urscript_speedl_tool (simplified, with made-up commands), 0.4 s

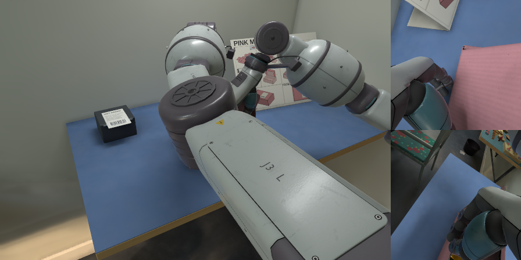R 127 410 656, 14 99 9, -91 16 -39, 0, tips 21 50 152, 31 65 155, 6 63 154. L 30 440 780, -21 86 -46, -34 -51 -79, 101, tips 20 1 154, 28 -123 154, 6 -118 154. Base. Camera 541, 0 54 84, 100 0 0

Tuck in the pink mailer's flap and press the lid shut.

right: speedl(in_tool([0.031, 0.001, -0.007, 0.00, -0.12, 0.02]), a=5)
right: rq_move(255)
right: set_thumb([0.000, 0.000, 0.000])
right: set_index([0.000, -0.002, -0.001])
right: set_middle([0.000, 0.000, 0.000])
left: speedl(in_tool([-0.001, 0.001, 0.000, 0.03, -0.01, 0.01]), a=5)
left: rq_move(36)
left: set_thumb([0.001, 0.005, 0.000])
left: set_index([0.000, -0.003, 0.000])
left: set_middle([0.000, -0.003, 0.000])
set_base([0.000, 0.000, 0.000])
